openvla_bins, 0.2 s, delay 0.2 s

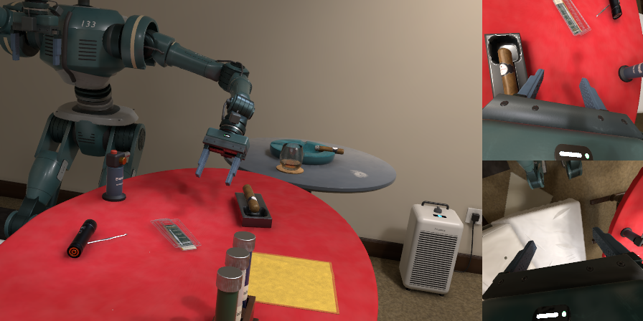R -574 -286 1471, -10 96 27, 98 14 -13, 110. L -69 39 1325, -32 86 -39, -94 -25 22, 70. Camera 482, 10 -96 -27

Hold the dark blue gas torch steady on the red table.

128 128 128 128 128 128 255 89 124 130 110 145 139 162
